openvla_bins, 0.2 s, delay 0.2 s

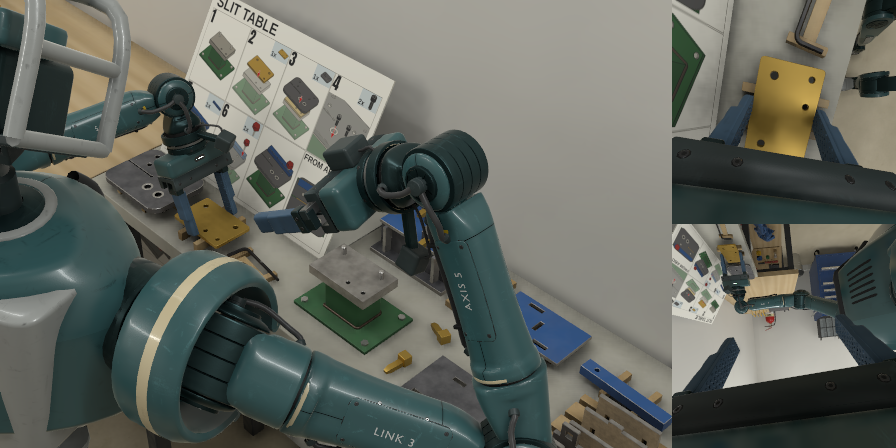R -33 -36 1113, -63 6 77, -62 56 -55, 110. L -199 -11 1685, 25 89 39, -72 44 -54, 68. Base. Camera 1070, 0 -78 -62

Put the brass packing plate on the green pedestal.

128 128 128 128 128 128 255 132 121 114 128 128 128 134 128 128 128
